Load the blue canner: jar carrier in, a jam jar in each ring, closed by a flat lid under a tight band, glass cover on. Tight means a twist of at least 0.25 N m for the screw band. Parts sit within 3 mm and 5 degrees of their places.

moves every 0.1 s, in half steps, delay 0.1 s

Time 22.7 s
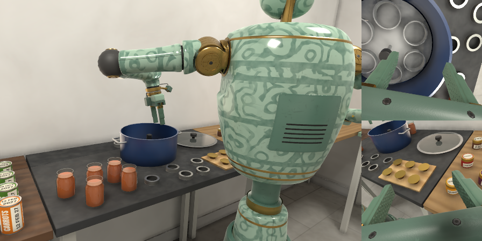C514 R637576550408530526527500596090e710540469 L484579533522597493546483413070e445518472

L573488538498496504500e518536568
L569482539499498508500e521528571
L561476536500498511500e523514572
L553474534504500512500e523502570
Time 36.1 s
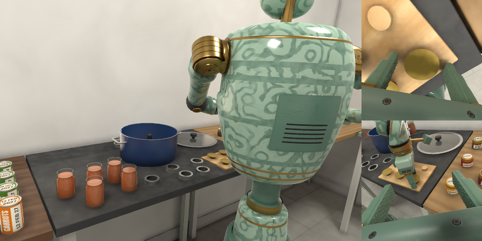C514 R637576550408530526527500596090e710540469 L587618549500600500597500474070e519550527

hold
L500500500498500499460
L500500500498500499460
L501498498500500500460
L501498498502500501490
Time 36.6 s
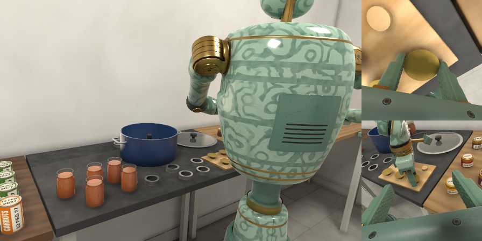C514 R637576550408530526527500596090e710540469 L587618549500600499597500474050e519551527

L500496500500500500490
L500482500500500500490
L498464499
L498436499
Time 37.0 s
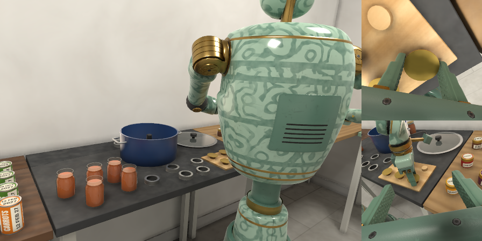C514 R637576550408530526527500596090e710540469 L587615549500600500597500474050e518549528

L500412500
L500400500
L500398500
L501418498
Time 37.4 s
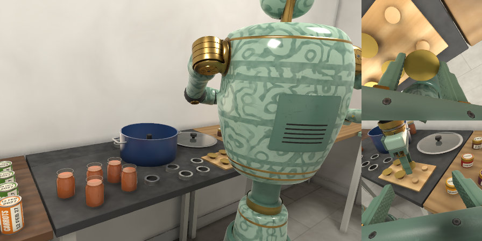C514 R637576550408530526527500596090e710540469 L587596549500600501597500474050e516538535

L499444497e498468514
L500472500
L500492500
hold
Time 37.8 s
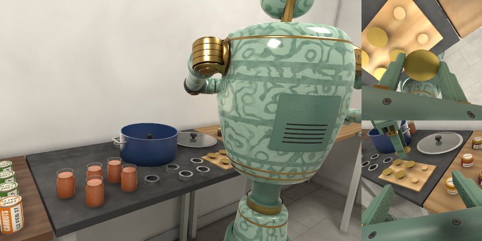C514 R637576550408530526527500596090e710540469 L587586549500600500597500474050e516533537

hold
B500499503
B499498513
B499496528
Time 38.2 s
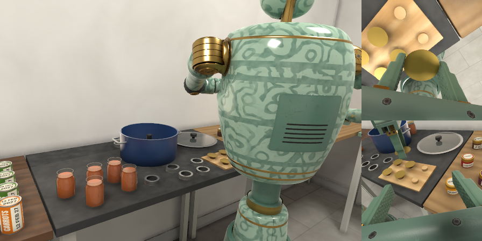C514 R636576550408530524525500597090e710540471 L586586548500600500597500475050e515533536

B499493542
B498491553
B498490562
B498489568
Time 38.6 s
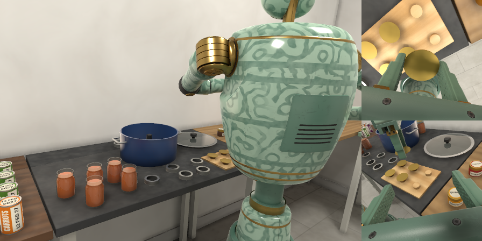C514 R626576558405530510510500599090e710540491 L576586548500600500600500491050e508533524

B497488572
B497488572
B498489568
B498490562
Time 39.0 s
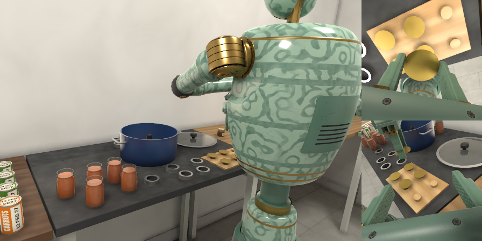C514 R609576564405530489488500599090e706540517 L563586544500600500599500512050e501533507

B498491554
B499493542
B499496528
B499498514
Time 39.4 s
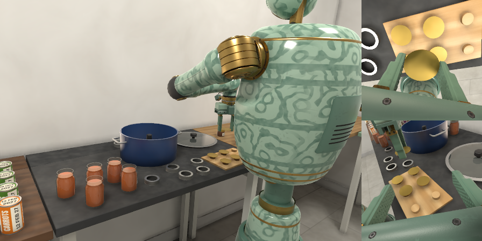C514 R599576567407530476475500597090e701540533 L555586541500600500597500525050e499533495

hold
hold
hold
hold
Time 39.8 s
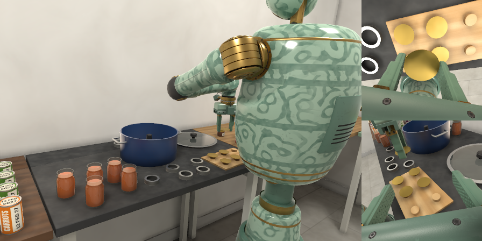C514 R598576567408530476475500597090e701540533 L555586540500600500597500526050e499533495

L480498490
L456496476
L424494458
L400492444e420496425
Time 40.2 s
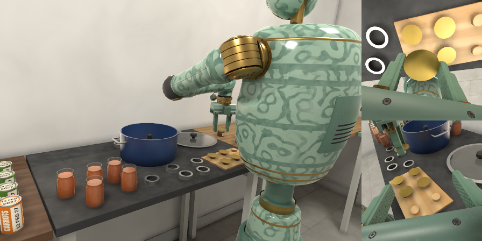C514 R598576567408530476475500597090e701540533 L546586536500600500597500526050e491532488

L389490433e416494408
L385490427e421490397
L384490423e429486387
L388490420e440484381
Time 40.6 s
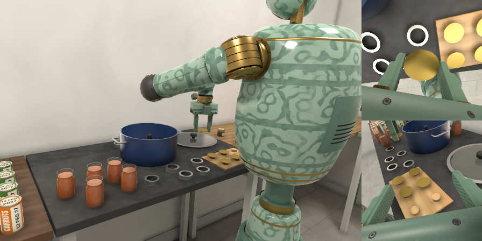C514 R598576567408530476475500597090e701540533 L521583521500600501597500526050e473531466

L391492417
L392492415
L395490412
L397490409
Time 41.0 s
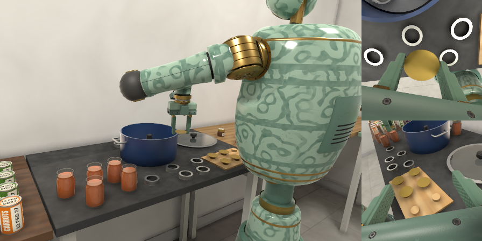C514 R598576567408530476475500597090e701540533 L498581502500600501597500526050e465525438

L401492404
L403492403
L406494402
L409500399
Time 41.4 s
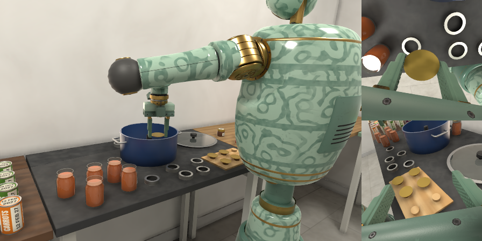C514 R598576567408530476475500597090e701540533 L476580481500600500597500526050e467515410

L415510401
L425520409
L448532436
L473538465
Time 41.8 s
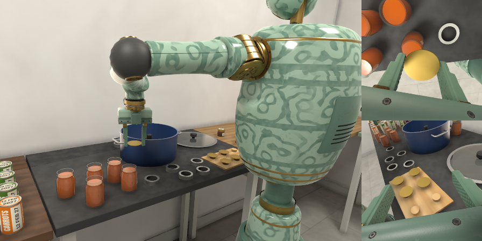C514 R598576566408530476475500597090e701540533 L461584463500600500597500526050e472505395

L491534485
L499522497
L500510500
hold
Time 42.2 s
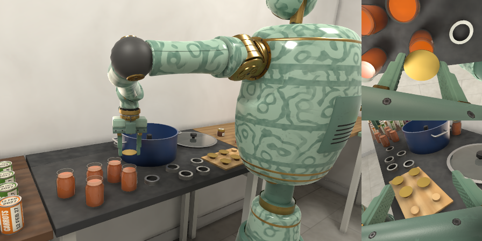C514 R598576567408530476475500597090e701540533 L459589461500600500597500526050e472506395

hold
hold
L503522499
L501544498
L501544498
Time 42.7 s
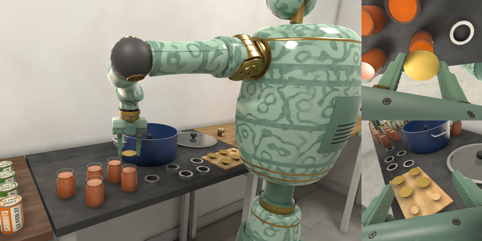C514 R598576567408530476475500597090e701540533 L460593461500600500597500526050e472508397

L501534498
L500520500
L500512500
hold
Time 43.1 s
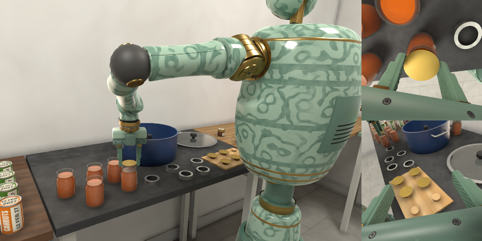C514 R598576567408530476475500597090e701540533 L459599461500600500597500526050e471510398

hold
hold
hold
L502498501500500500520
hold
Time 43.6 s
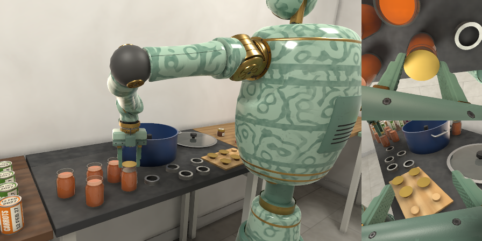C514 R598576567408530476475500597090e701540533 L459600460500600500597500526051e471510398

L500500500
hold
L500496500
L500478500
L503456503500502500500
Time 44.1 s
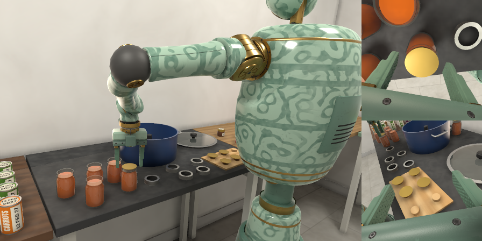C514 R598576567408530476475500597090e701540533 L459599461500600500597500526070e471509398

L514434519
L530424538500504500500
L551438566500506500500
L568460588498506499500
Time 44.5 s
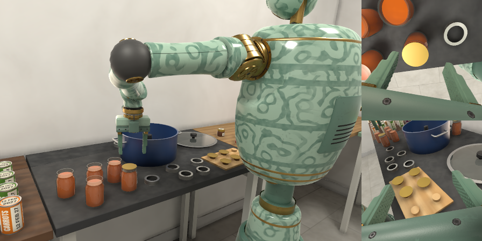C514 R598576567408530476475500597090e701540533 L464585466499600500597500524070e470509399

L583484598498508499500
L590500597500508500500e474554602
L596512593501508498500
L601518586501508498500
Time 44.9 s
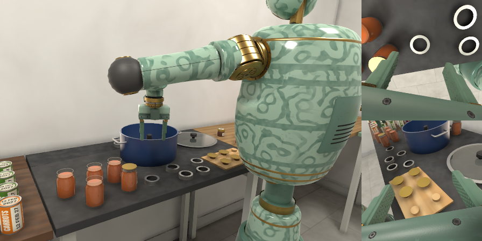C514 R598576567408530476475500597090e701540534 L482582487500600500598501518070e465521421

L606522580500508500500
L607522576502508501500
L612524569503508499500
L617524563501508498500
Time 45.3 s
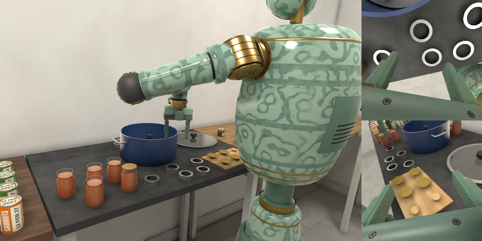C514 R598576567408530476475500597090e701540534 L506587505500600500599500512070e468531447

L617522556501508498500
L622524551501508498500e559540604
L623532543500508500500e570544593
L622540534500508500500e578544584
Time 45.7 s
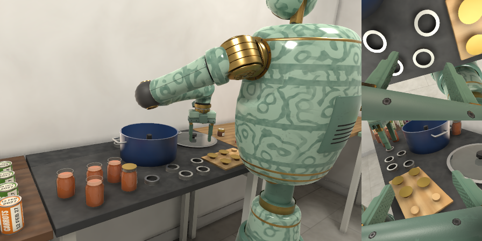C514 R598576567408530476475500597090e701540533 L532593517500600499600500506070e481540471

L614550527503506499500e580548563
L599560521503506499500e579550540
L566560512e559544515
L531552504501504498500e534536496
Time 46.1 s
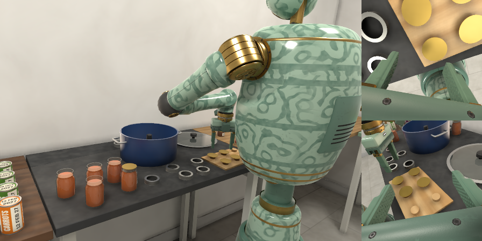C514 R598576567408530476475500597090e701540533 L555604523499600500600501501070e497549481

L508538501
L500524500
L498512499
hold
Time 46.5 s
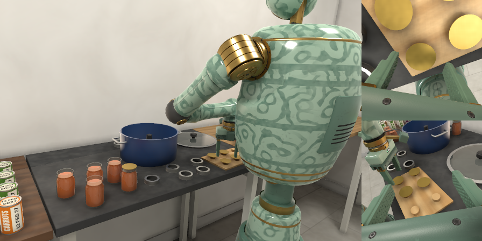C514 R598576567408530476475500597090e701540533 L557612523500600500600500500070e499553480

hold
hold
L499518497
L499532497
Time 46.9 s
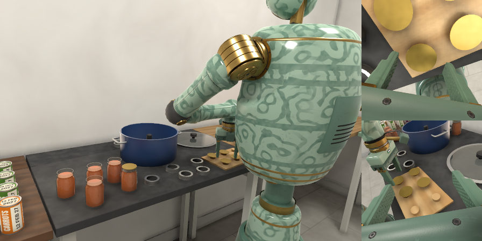C514 R598576567408530476475500597090e701540533 L557613523500600500600500500070e500554479

L499530497
L500518500
hold
hold
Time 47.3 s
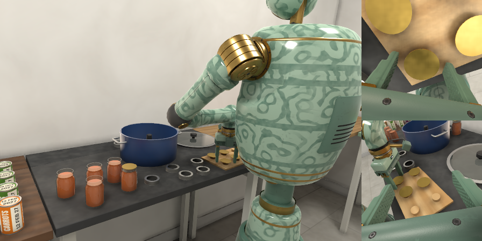C514 R598576567408530476475500597090e701540533 L557618523500600500600500500070e501556478

hold
L498500499500500500460
L498500499500500500460
L501500498500500500460
L501498498500500500490
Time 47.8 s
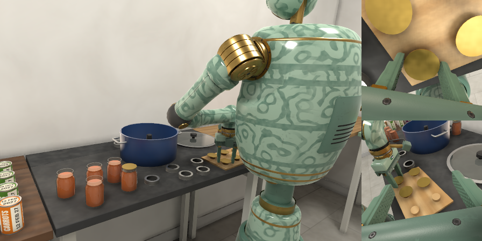C514 R598576567408530476475500597090e701540533 L557618523500600500600500500050e501556477

L500488500500500500490
L498468499500500500490
L479452494
L447442487
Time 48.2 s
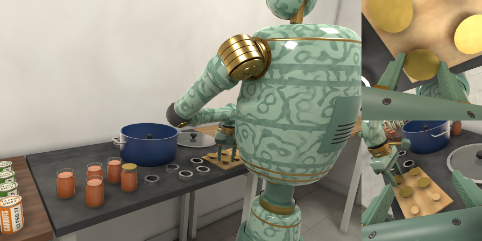C514 R598576567408530476475500597090e701540533 L556613523500600500600500500050e498553478

L416444479
L391452471
L379460464e422462421
L377468459
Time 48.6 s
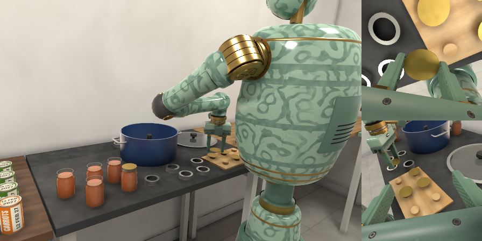C514 R598576567408530476475500597090e701540533 L536602518500600501600500500050e481544466

L377474452
L379476447
L381476441
L385476438
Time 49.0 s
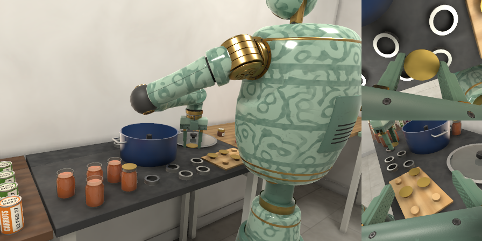C514 R598576567408530476475500597090e701540533 L510596507500600500600500500050e469534444

L389476433
L391476428
L395476423
L397476417
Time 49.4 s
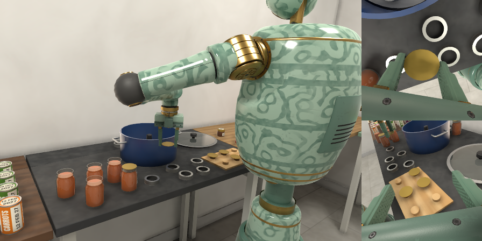C514 R598576567408530476475500597090e701540533 L486591492500600500600500500050e466523420

L403476413
L407476410
L411476406
L415478401
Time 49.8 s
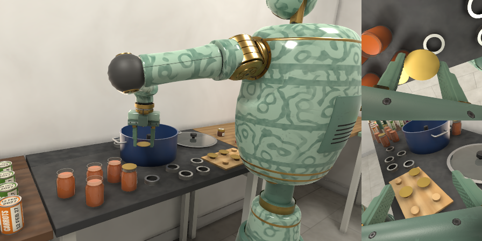C514 R598576567408530476475500597090e701540533 L464586473500600500600500500050e470510401

L416480397
L422482395
L428492395
L435504398
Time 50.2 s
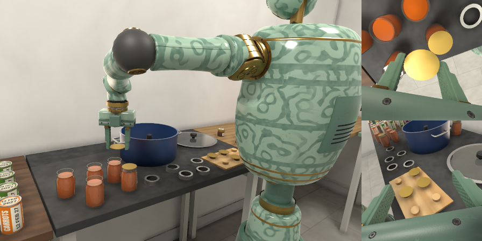C514 R598576567408530476475500597090e701540533 L447582450500600500600500500050e477499389

L450516415
L471530449
L487534478
L498526495
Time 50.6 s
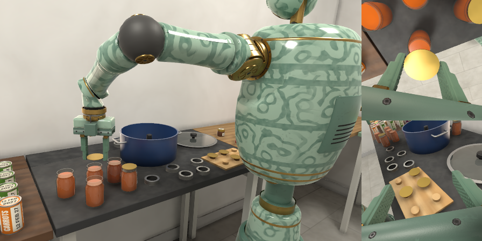C514 R598576566408530476475500597090e701540533 L437586435500600500600500500050e478497387

L502514501
L502506501
hold
hold
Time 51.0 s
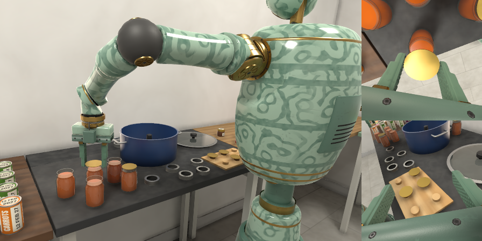C514 R598576567408530476475500597090e701540533 L437589435500600500600500500050e478497388

hold
L500522500
L500544500
L500544500
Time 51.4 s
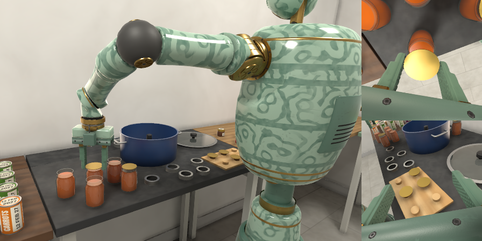C514 R598576567408530476475500597090e701540533 L437594435500600500600500500050e476500389

L498532499
L500520500
L503512499
L501506498
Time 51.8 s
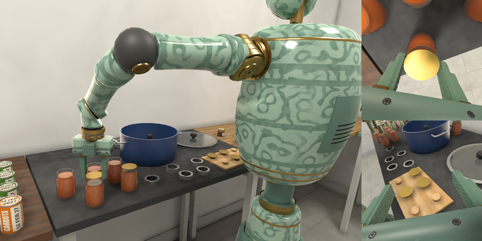C514 R598576567408530476475500597090e701540533 L437600435500600500600500500050e475502391

hold
hold
hold
L500498500500500500520
hold
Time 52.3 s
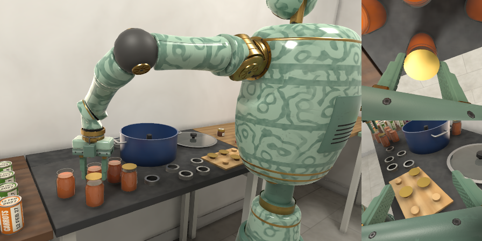C514 R598576567408530476475500597090e701540533 L437600435500600500600500500061e475502391

hold
hold
L502488501
L502468501
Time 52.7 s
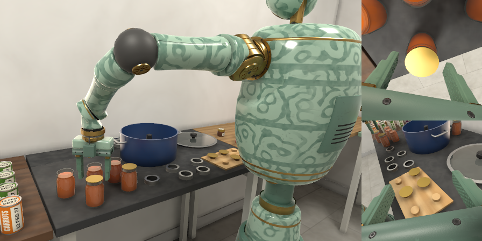C514 R598576567408530476475500597090e701540533 L437599435500600500600500500070e476502390

L508448512
L522432531
L538432556
L558448582
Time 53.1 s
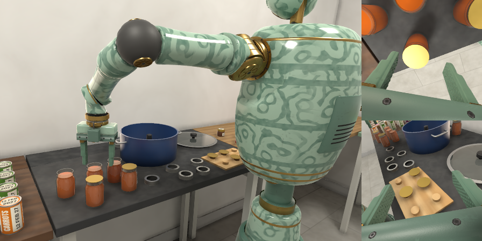C514 R598576567408530476475500597090e701540533 L442586442500600500600500500070e477497388

L573468596
L578486601
L582498602
L586504602
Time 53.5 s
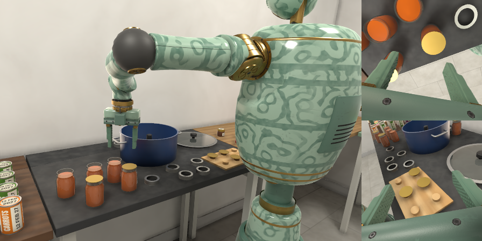C514 R598576567408530476475500597090e701540533 L459582463500600500600500500070e472505396

L588506596e470558570
L592508593e471554581
L595508590
L598510587
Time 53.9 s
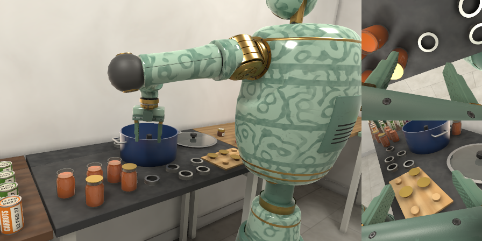C514 R598576567408530476475500597090e701540533 L478583484500600500600500500070e466518414

L599508585
L601508582
L606508580
L607508576
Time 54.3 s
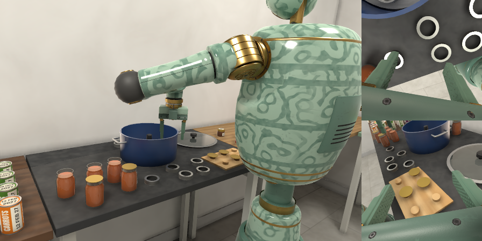C514 R598576567408530476475500597090e701540534 L501585502500600500600500500070e466529439

L610508570
L611508567
L614508565
L615508562e563522610
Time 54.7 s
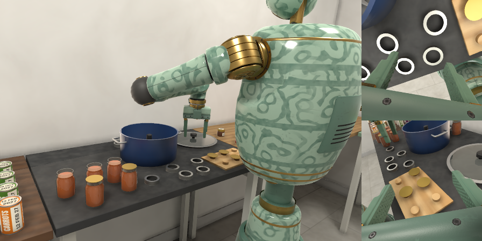C514 R598576567408530476475500597090e701540534 L525587517500600499600500500070e475533466

L617510558e574524599
L618516554e582522591
L619524552e590524582
L615534547e596530567
